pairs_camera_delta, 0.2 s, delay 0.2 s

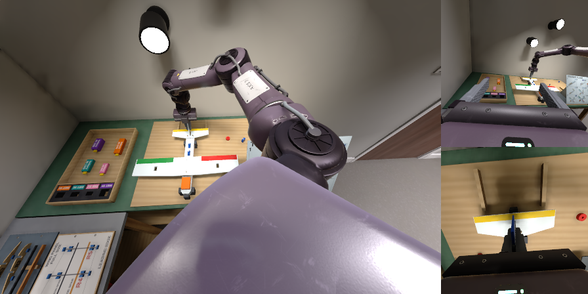R -177 -109 822, 0 57 82, 100 -6 4, 3. L -554 312 175, 14 -77 62, 99 5 -16, 110. Base. Head -53 55. Camera 727, 0 -57 -82

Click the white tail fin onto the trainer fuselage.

R: position x=+0 y=+2 z=+3 rotation rx=+0.0 ry=-0.1 rz=-0.2 grip=-3 | L: position x=+0 y=+0 z=+0 rotation rx=+0.0 ry=+0.0 rz=+0.0 | base forward=+0 left=+0 turn_left=+0.0
